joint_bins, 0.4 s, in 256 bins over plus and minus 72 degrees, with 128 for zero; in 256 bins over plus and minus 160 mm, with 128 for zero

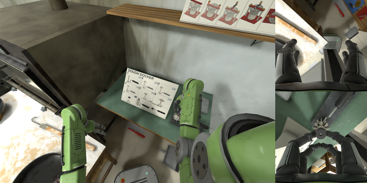R joints 31 -32 86 53 127 139 -81, 402 -387 150, 1 0 -100, -100 5 -1, 23, tips 19 -20 146, 18 20 147, -18 5 142, -18 -7 142. L joints 1 -46 85 69 128 137 -142, 394 201 129, 0 0 -100, 0 -100 0, 126, tips 18 74 147, 18 -74 147, -18 -74 147, -18 74 147. Torso joints 824. Base. Camera 107 -19 807, 62 -15 -77, -24 -97 0

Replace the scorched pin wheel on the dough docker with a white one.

131 124 129 132 127 129 38 17 128 126 129 128 130 129 128 130 129 128 126 129 128 128 128 128 128 128 128 255 128 128 128 128 128 128 128 128 128 128 128 128 128 128 128 128
